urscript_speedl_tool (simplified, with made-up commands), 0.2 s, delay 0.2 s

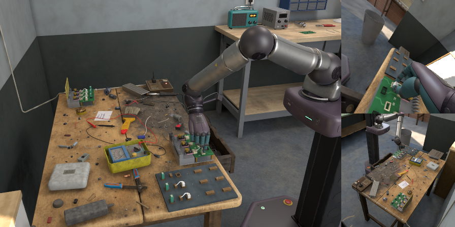R 120 656 981, 3 100 -6, 17 -6 -98, 1, tips 15 36 125, 16 58 125, 7 45 63, -10 43 55, -22 42 51. Base. Camera 714, 0 46 89, 100 1 0

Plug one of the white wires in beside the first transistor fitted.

speedl(in_tool([-0.001, 0.001, 0.008, 0.00, 0.00, 0.00]), a=5)
rq_move(255)
set_thumb([0.000, 0.000, 0.000])
set_index([0.000, 0.000, 0.000])
set_middle([0.000, 0.000, 0.000])
set_ring([0.000, 0.000, 0.000])
set_little([0.000, 0.000, 0.000])
set_base([0.000, 0.000, 0.00])
